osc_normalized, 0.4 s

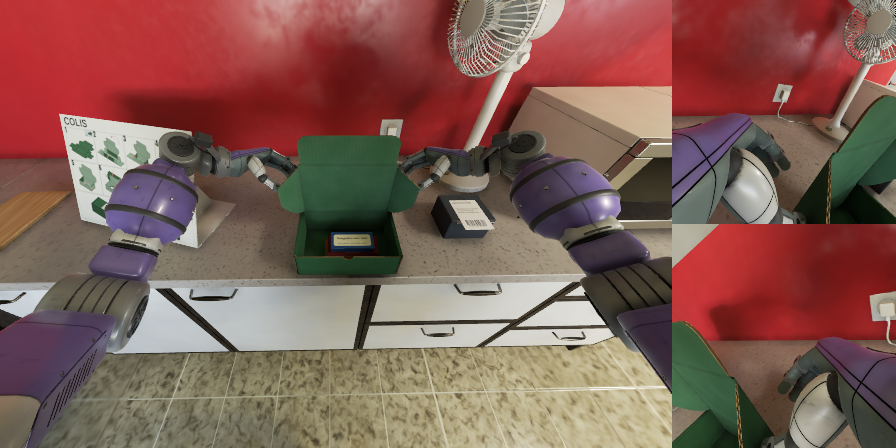R 591 -173 1065, -22 78 -59, 95 30 5, 48, tips 15 14 124, 21 77 125, 4 78 126, -12 78 122. L 590 114 1063, -22 -78 -59, -95 31 -5, 47, tips 14 -15 124, 21 -77 125, 4 -78 125, -13 -80 122. Base. Head 0 46. Camera 134 0 1385, 69 0 -72, 0 -100 0

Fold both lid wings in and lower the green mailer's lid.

[-0.156, 0.206, -0.014, 0.004, -0.132, 0.010, 0.28, -0.005, 0.025, -0.001, 0.000, -0.041, 0.000, 0.000, -0.042, 0.000, 0.000, -0.041, 0.000, -0.151, -0.203, -0.015, -0.005, -0.134, 0.011, 0.29, 0.001, -0.032, -0.001, 0.000, 0.034, 0.000, 0.000, 0.041, 0.000, 0.000, 0.048, 0.000, 0.000, 0.000, 0.000, 0.000, 0.000]
